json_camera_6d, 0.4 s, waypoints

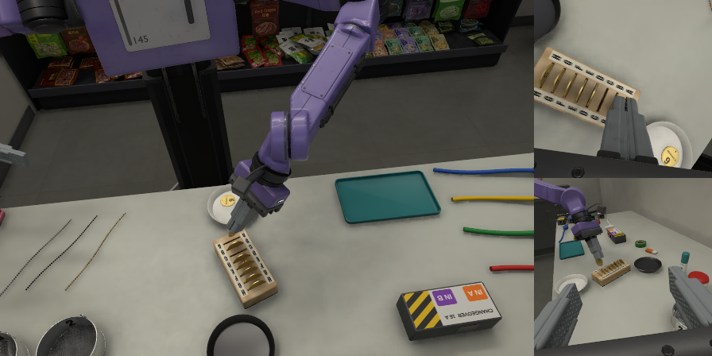R -434 1 619, 96 27 -6, -23 65 -72, 94. L -57 87 720, -45 74 50, -66 -65 37, 1. Camera 692, -5 -66 -75
{"right": {"position": [-0.434, 0.001, 0.619], "rotation": [0.161, -0.708, -0.687, -0.227, 0.651, -0.724], "gripper": 0.094}, "left": {"position": [-0.057, 0.087, 0.720], "rotation": [-0.601, 0.160, -0.783, -0.661, -0.651, 0.374], "gripper": 0.001}}

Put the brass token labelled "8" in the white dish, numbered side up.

{"right": {"position": [-0.434, 0.001, 0.619], "rotation": [0.161, -0.708, -0.687, -0.228, 0.651, -0.724], "gripper": 0.094}, "left": {"position": [-0.055, 0.060, 0.749], "rotation": [-0.111, 0.459, -0.881, -0.836, -0.522, -0.167], "gripper": 0.000}}
